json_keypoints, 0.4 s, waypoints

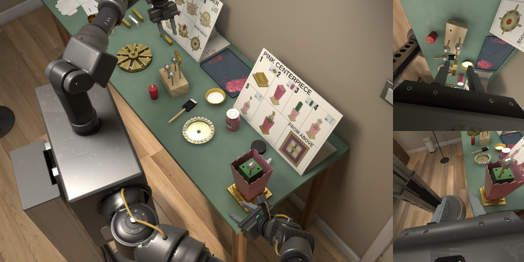R 375 -170 270, -26 78 -57, 95 31 0, 45. L 468 663 252, 2 -36 -93, 100 7 0, 40. Base. Camera 89 -694 1565, 18 54 -82, 92 -40 -6
{"right": {"points": [405.2, -264.4, 338.1, 343.8, -180.4, 270.2, 405.3, -160.2, 270.4]}, "left": {"points": [465.5, 706.1, 363.8, 497.8, 665.3, 251.6, 438.3, 661.3, 251.8]}, "base": [0.0, 0.0, 0.000]}

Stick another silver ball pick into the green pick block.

{"right": {"points": [404.5, -264.4, 338.2, 343.1, -180.4, 270.3, 404.6, -160.2, 270.5]}, "left": {"points": [463.9, 703.1, 347.7, 496.5, 662.9, 235.4, 437.0, 658.3, 235.6]}, "base": [0.2, 0.0, -0.001]}
